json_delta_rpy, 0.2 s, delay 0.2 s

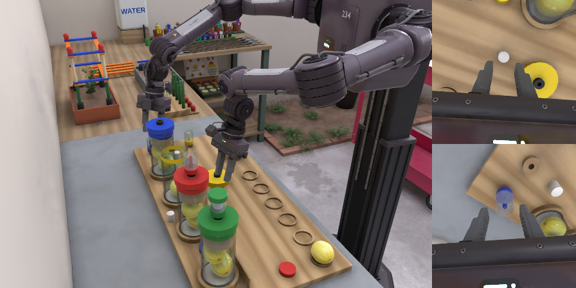R 658 -259 108, 17 20 -97, -78 63 -1, 46. L 495 63 97, 24 9 -97, 36 -93 0, 32. Base. Camera 766 952 727, -24 -84 -49, -96 27 -1

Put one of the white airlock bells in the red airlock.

{"left": {"position": {"x": 4.5, "y": 2.2, "z": -17.0}}}
